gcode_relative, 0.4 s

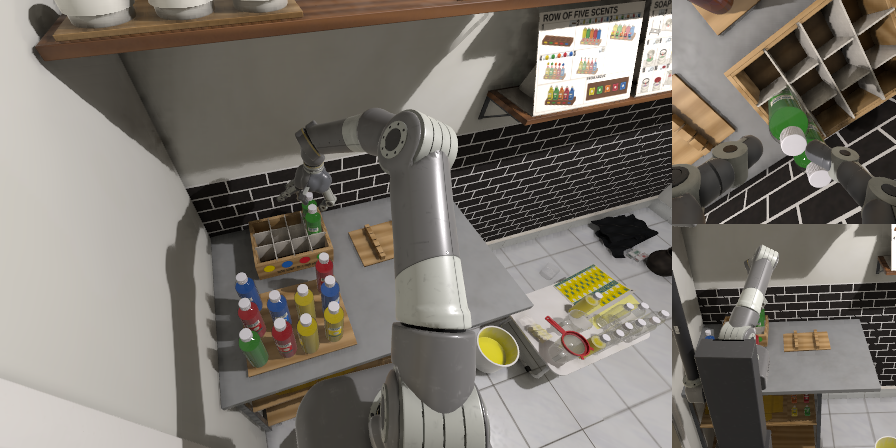R 762 46 263, 13 3 -99, 56 82 10, 38, tips 0 -32 176, 30 113 167, 0 30 178, -30 113 167. Base. Camera 16 139 1028, 63 -15 -76, -23 -97 0

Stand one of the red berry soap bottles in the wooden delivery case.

G91 G1 X-70.9 Y1.8 Z15.9 A-6.5 B-9.1 C7.0 S39.6
M100 (index) 0.0 1.9 -1.9
M100 (ring) 0.0 8.0 -6.8
